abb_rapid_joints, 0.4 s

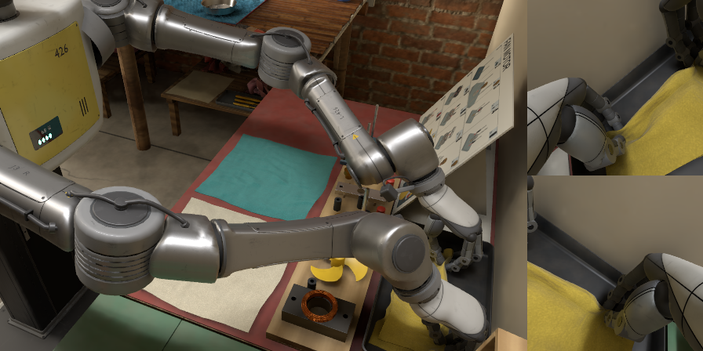R joints 81 25 -82 52 63 -49 54, 891 -76 20, 2 6 -100, 100 5 2, 0, tips 18 46 132, 25 61 135, 6 61 135, -11 56 131. L joints 77 31 -77 62 57 -48 52, 874 92 18, 5 -6 -100, -99 15 -6, 3, tips 18 -46 130, 24 -62 133, 6 -67 134, -11 -66 132. Torso joints 563. Base. Camera 786 -561 677, -30 72 -63, 92 39 1
T_ROB_R: MoveAbsJ [81.3,24.5,-82.5,51.8,62.7,-48.6,54.4], vmax, fine, tool0;
T_ROB_R: g_MoveTo 0.0;
T_ROB_R: Set_thumb [18.0,45.9,132.0];
T_ROB_R: Set_index [25.3,60.9,135.3];
T_ROB_R: Set_middle [5.9,61.0,134.9];
T_ROB_R: Set_ring [-11.0,55.9,131.2];
T_ROB_L: MoveAbsJ [76.8,30.6,-77.2,62.2,57.0,-48.1,51.7], vmax, fine, tool0;
T_ROB_L: g_MoveTo 3.0;
T_ROB_L: Set_thumb [18.1,-45.6,129.9];
T_ROB_L: Set_index [24.0,-62.1,133.0];
T_ROB_L: Set_middle [6.1,-67.4,133.6];
T_ROB_L: Set_ring [-11.3,-66.0,131.6];
Set_torso [562.5];
Set_base [0.0,0.0,0.0];

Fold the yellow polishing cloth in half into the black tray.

T_ROB_R: Set_thumb [19.0,60.1,126.1];
T_ROB_R: Set_index [23.1,49.0,130.3];
T_ROB_R: Set_middle [5.8,54.4,132.0];
T_ROB_R: Set_ring [-11.0,55.8,131.2];
T_ROB_L: MoveAbsJ [75.9,31.6,-77.1,64.6,54.1,-47.7,54.1], vmax, fine, tool0;
T_ROB_L: g_MoveTo 0.0;
T_ROB_L: Set_thumb [17.7,-53.3,127.9];
T_ROB_L: Set_index [23.4,-55.4,131.9];
T_ROB_L: Set_middle [6.1,-63.5,133.1];
T_ROB_L: Set_ring [-11.3,-64.1,131.6];
